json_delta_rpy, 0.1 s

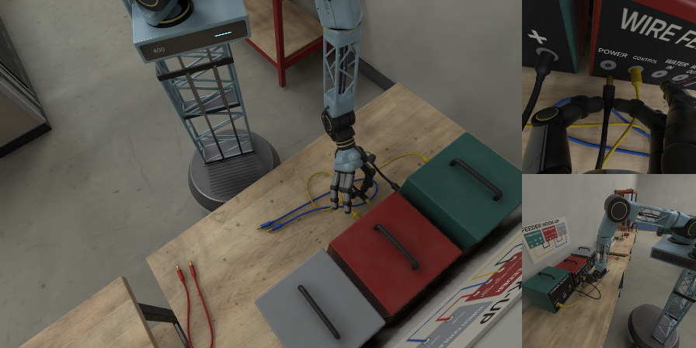R 648 472 947, 70 13 -71, 37 -90 21, 13, tips 0 -20 159, 30 95 176, 0 16 160, -30 94 176. Base. Camera 1019 142 1952, -47 1 -88, 22 97 -11

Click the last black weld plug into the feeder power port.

{"arm": {"position": {"x": 1.2, "y": 0.3, "z": -3.2}, "grip": 0.00}}
